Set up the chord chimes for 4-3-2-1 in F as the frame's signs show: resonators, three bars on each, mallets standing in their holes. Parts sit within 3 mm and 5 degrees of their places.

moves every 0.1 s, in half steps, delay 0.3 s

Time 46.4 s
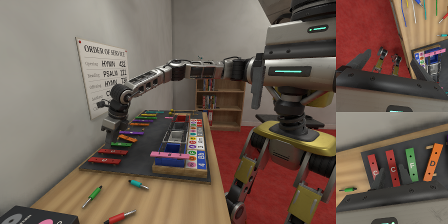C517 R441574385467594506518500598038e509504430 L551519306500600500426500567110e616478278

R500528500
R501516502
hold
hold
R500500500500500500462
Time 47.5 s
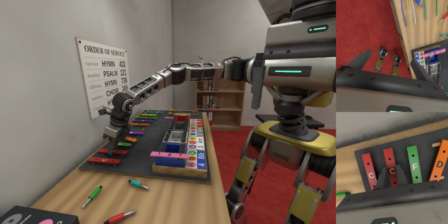C517 R441582385466594507518500598023e509508429 L551519306500600500426500567110e616478278

R500482500499500498500
R508464501
R520452503
R542450508
R564458514
R581470516
R592480518e511466560
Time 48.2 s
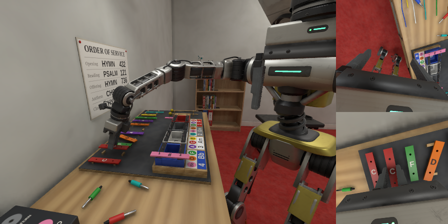C517 R443575385466594506518500598023e509504432 L551519306500600500426500567110e616478278

R595486518
R596488517
R597488518
R596488520
R595488518
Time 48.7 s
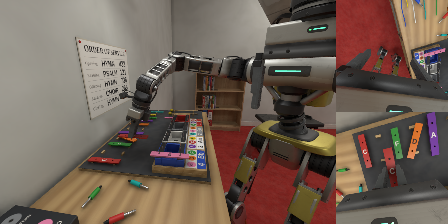C517 R465567389466594506517500598023e511494449 L551519306500600500426500567110e616478278

R595488518
R592492518e510490520
R585498515
R564510511
R538520506
